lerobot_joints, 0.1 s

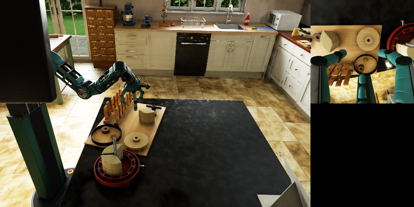R joints 2 45 88 34 -106 136, 607 37 263, 4 -3 -100, -52 -85 0, 89, tips 0 -53 152, 46 26 152, -46 26 152. Torso joints 844. Base. Camera 977 -1010 952, -19 83 -53, 97 24 2
{"j1.pos": 2.1, "j2.pos": 44.7, "j3.pos": 88.4, "j4.pos": 34.3, "j5.pos": -105.5, "j6.pos": 135.8, "grip.pos": 60, "thumb_x.pos": 0.0, "thumb_y.pos": -52.6, "thumb_z.pos": 152.3, "index_x.pos": 45.7, "index_y.pos": 26.4, "index_z.pos": 152.4, "middle_x.pos": -45.5, "middle_y.pos": 26.3, "middle_z.pos": 152.3, "t1.pos": 843.9, "forward.pos": 0.0, "left.pos": 0.0, "turn_left.pos": 0.0}

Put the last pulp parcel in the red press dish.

{"j1.pos": -3.7, "j2.pos": 49.6, "j3.pos": 82.3, "j4.pos": 36.1, "j5.pos": -106.2, "j6.pos": 134.2, "grip.pos": 60, "thumb_x.pos": 0.0, "thumb_y.pos": -52.8, "thumb_z.pos": 152.3, "index_x.pos": 45.5, "index_y.pos": 26.1, "index_z.pos": 152.3, "middle_x.pos": -46.0, "middle_y.pos": 26.8, "middle_z.pos": 152.3, "t1.pos": 843.9, "forward.pos": -0.2, "left.pos": 0.0, "turn_left.pos": 0.0}
